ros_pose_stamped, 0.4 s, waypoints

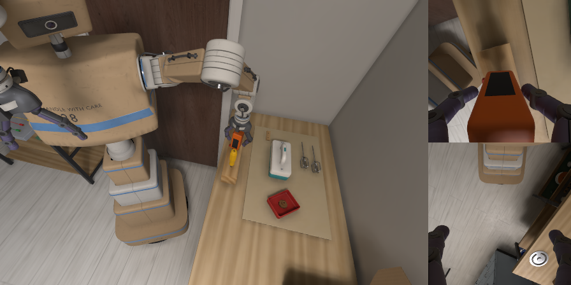R 283 -11 471, 0 0 -100, 0 100 0, 126, tips 0 -74 146, 0 74 147. L 140 537 158, -5 0 -100, 63 77 -3, 56, tips 0 36 146, 0 -36 146. Base. Camera 650 299 838, -60 16 -78, 22 98 3
right_pose: {position: {x: 0.2834, y: -0.0109, z: 0.4713}, orientation: {x: -0.001, y: 1.000, z: -0.001, w: 0.002}}
right_gripper: {position: 0.1261}
right_thumb: {thumb_x: 0.0000, thumb_y: -0.0744, thumb_z: 0.1461}
right_index: {index_x: 0.0000, index_y: 0.0736, index_z: 0.1467}
left_pose: {position: {x: 0.1398, y: 0.5373, z: 0.1583}, orientation: {x: -0.337, y: -0.941, z: 0.007, w: 0.022}}
left_gripper: {position: 0.0556}
left_thumb: {thumb_x: 0.0000, thumb_y: 0.0363, thumb_z: 0.1462}
left_index: {index_x: 0.0000, index_y: -0.0358, index_z: 0.1464}
base: {forward: 0.0000, left: 0.0000, turn_left: 0.000}

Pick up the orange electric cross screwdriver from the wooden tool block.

right_pose: {position: {x: 0.2843, y: -0.0116, z: 0.4712}, orientation: {x: 0.000, y: 1.000, z: 0.000, w: 0.000}}
left_pose: {position: {x: 0.1432, y: 0.5368, z: 0.1618}, orientation: {x: -0.339, y: -0.940, z: 0.008, w: 0.018}}
left_gripper: {position: 0.0458}
left_thumb: {thumb_x: 0.0000, thumb_y: 0.0313, thumb_z: 0.1462}
left_index: {index_x: 0.0000, index_y: -0.0308, index_z: 0.1464}
base: {forward: -0.0002, left: -0.0008, turn_left: 0.000}
